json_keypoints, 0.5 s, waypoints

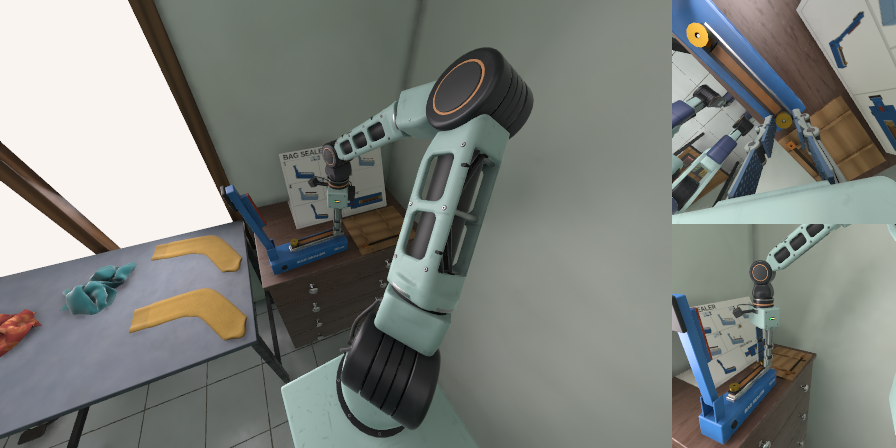R 482 -138 113, 0 0 -100, 87 -49 0, 32. Base. Camera -7 101 687, 63 -30 -72, -43 -90 0
{"arm": {"points": [481.4, -137.4, 232.8, 459.2, -124.9, 112.7, 504.5, -150.2, 112.9]}, "base": [0.0, 0.0, 0.000]}

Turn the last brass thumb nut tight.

{"arm": {"points": [480.4, -137.1, 251.8, 456.5, -123.6, 131.7, 505.3, -150.9, 131.9]}}
